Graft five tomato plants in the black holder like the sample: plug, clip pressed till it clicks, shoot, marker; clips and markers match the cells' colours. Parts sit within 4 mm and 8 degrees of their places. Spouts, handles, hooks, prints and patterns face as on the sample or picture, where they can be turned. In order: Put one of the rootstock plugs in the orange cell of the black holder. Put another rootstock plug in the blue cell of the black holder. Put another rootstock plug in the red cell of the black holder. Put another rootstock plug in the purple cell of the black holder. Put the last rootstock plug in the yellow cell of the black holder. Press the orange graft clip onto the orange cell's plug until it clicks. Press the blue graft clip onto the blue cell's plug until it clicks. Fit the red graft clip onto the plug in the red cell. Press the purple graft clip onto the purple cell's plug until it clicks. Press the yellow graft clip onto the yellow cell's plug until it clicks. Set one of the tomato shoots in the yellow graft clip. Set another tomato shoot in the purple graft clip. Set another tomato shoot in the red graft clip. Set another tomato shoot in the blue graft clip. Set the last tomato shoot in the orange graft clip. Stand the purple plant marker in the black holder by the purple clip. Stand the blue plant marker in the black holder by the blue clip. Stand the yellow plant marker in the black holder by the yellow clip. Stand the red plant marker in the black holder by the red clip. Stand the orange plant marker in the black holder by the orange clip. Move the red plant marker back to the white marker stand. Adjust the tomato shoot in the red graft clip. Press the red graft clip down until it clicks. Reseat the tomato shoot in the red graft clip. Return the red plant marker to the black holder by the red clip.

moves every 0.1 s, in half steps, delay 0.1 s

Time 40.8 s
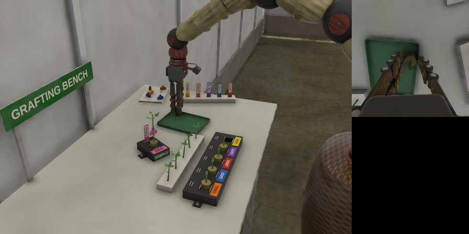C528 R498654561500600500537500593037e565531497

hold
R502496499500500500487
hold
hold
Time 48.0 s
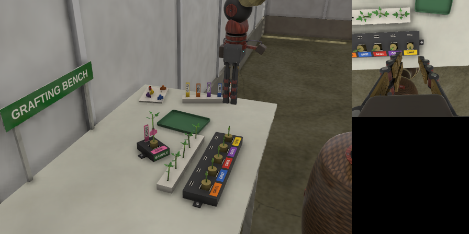C528 R542616502501600500537500593037e608482451

B503496500
B508488500
B514478500
B520469500
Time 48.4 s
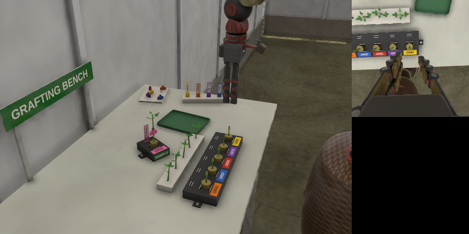C528 R543615504501600500537500593037e608482454

B525462500
B530455500
B534450500
B536445500
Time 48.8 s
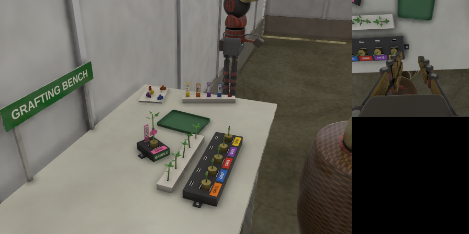C528 R544616520501600500537500593037e610482472

B538442500
B539440500
B539441499
B538442499
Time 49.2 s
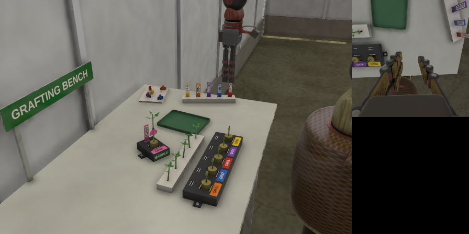C528 R547616551500600500537500593037e613482499

B536445500
B533450500
B530456500
B525463500
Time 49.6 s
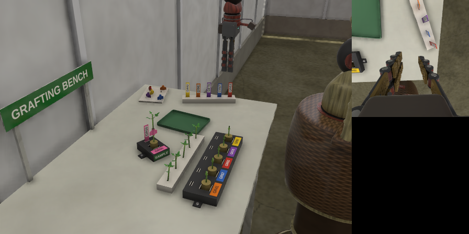C528 R550616575500600500537500593037e616482526

B520470500
B514479500
B508488500
hold
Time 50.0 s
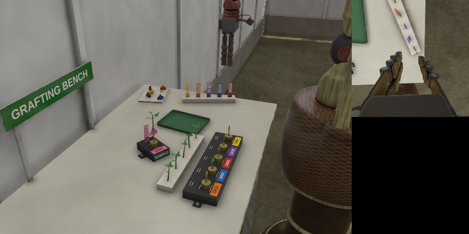C528 R552616593500600499537500593037e618482542

hold
hold
hold
hold
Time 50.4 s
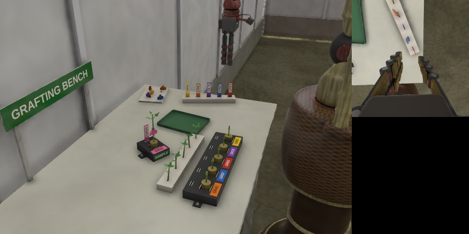C528 R552615594500600500537500593037e618482543

hold
hold
hold
R493500504500504500481
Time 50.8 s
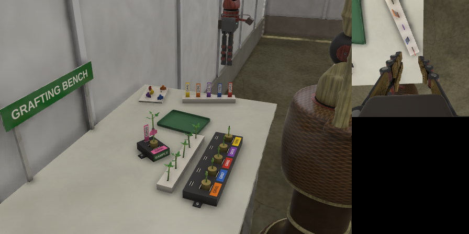C528 R552616595501600500537500593037e617482543

R478506512500510500500
R452516523500520500500
R432522531500528500500
R417526537501534502500
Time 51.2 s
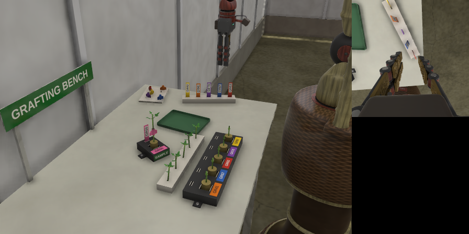C528 R547617597501600500544500590035e613484547

R411528540501536502500
R410528543501538502500
R408528542501538502500
R408528542501538504500
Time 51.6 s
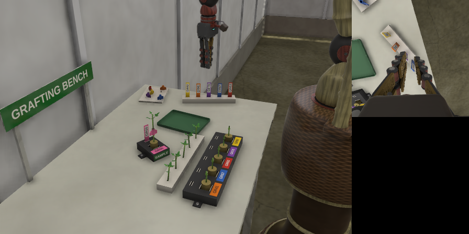C528 R528624605502600499565500576018e597493556

R408530542503538503500
R408528543502538501500
R406528544501538502500
R406528544501540504500
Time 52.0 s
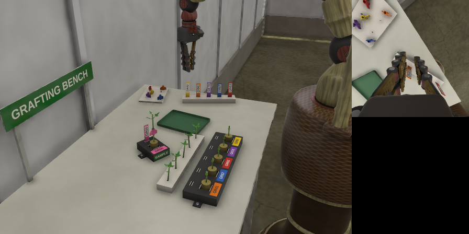C528 R508631613501600499583499556018e582505564

R410530543501538504500
R415530539503536503500
R424532535502532501500
R441536526501524502500
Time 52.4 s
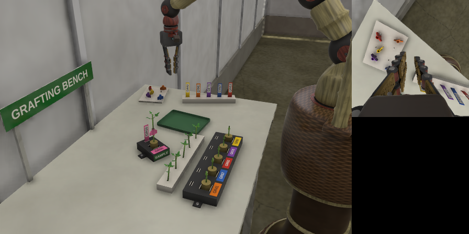C528 R489638622501600499595499532018e568520571

R460542519501518504500
R480538512501510504500
R495528505
R501512502
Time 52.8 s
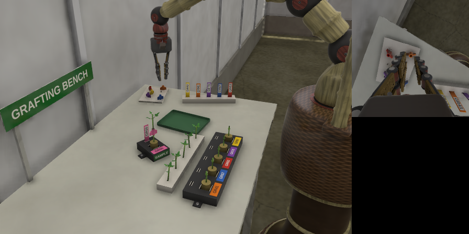C528 R479647626501600499598499518018e561533575

hold
R502496499
hold
R504498499
R504504501500504500500
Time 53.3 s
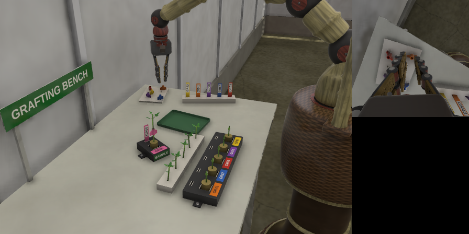C528 R479649626500600500598500518018e560534575

R507512502500506500500
R507520504500506500500
R507522504500504500500
R505522503500504500500
